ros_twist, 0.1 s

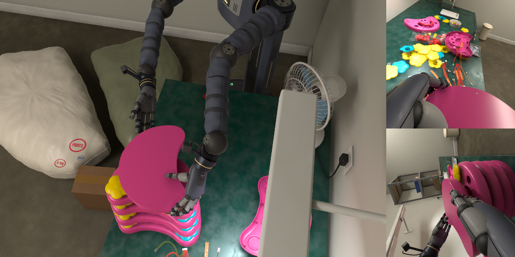R 656 288 328, -6 87 50, 72 38 -57, 28, tips 55 104 75, 26 141 100, 6 152 103, -18 145 98, -40 122 85. L 748 578 283, 62 -40 -67, -37 -91 20, 96, tips 15 12 123, 21 -107 123, 4 -107 125, -13 -107 122, -28 -104 102. Camera 883 983 1303, -26 -48 -84, -85 52 -3

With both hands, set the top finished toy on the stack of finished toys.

right_twist: {linear: {x: 0.003, y: -0.004, z: -0.027}, angular: {x: 0.00, y: 0.00, z: 0.00}}
right_gripper: {position: 0.013}
right_thumb: {thumb_x: 0.000, thumb_y: 0.000, thumb_z: 0.000}
right_index: {index_x: 0.000, index_y: 0.000, index_z: 0.000}
right_middle: {middle_x: -0.010, middle_y: 0.000, middle_z: -0.002}
right_ring: {ring_x: 0.000, ring_y: 0.000, ring_z: 0.000}
right_little: {little_x: 0.000, little_y: 0.000, little_z: 0.000}
left_twist: {linear: {x: -0.002, y: -0.003, z: -0.027}, angular: {x: 0.00, y: 0.00, z: 0.00}}
left_gripper: {position: 0.089}
left_thumb: {thumb_x: 0.000, thumb_y: 0.000, thumb_z: 0.000}
left_index: {index_x: 0.009, index_y: -0.009, index_z: 0.006}
left_middle: {middle_x: 0.000, middle_y: 0.011, middle_z: -0.007}
left_ring: {ring_x: 0.000, ring_y: 0.000, ring_z: 0.000}
left_little: {little_x: 0.000, little_y: 0.000, little_z: 0.000}
